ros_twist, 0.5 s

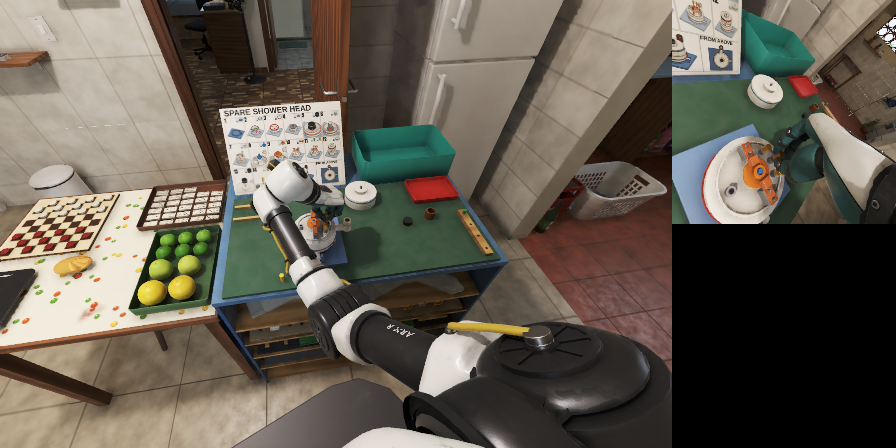R 562 -286 132, 1 -2 -100, 18 -98 2, 1, tips 15 38 124, 24 55 126, 6 54 125, -10 43 56, -22 42 51. Base. Camera 63 -41 701, 59 -33 -73, -48 -87 0

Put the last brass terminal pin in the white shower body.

twist: {linear: {x: 0.000, y: 0.000, z: -0.014}, angular: {x: 0.01, y: 0.00, z: -0.01}}
gripper: {position: 0.000}
thumb: {thumb_x: 0.000, thumb_y: 0.000, thumb_z: 0.000}
index: {index_x: 0.000, index_y: 0.000, index_z: 0.000}
middle: {middle_x: 0.000, middle_y: 0.000, middle_z: 0.000}
ring: {ring_x: 0.000, ring_y: 0.000, ring_z: 0.000}
little: {little_x: 0.000, little_y: 0.000, little_z: 0.000}
cmd_vel: {linear: {x: 0.000, y: 0.000}, angular: {z: 0.000}}
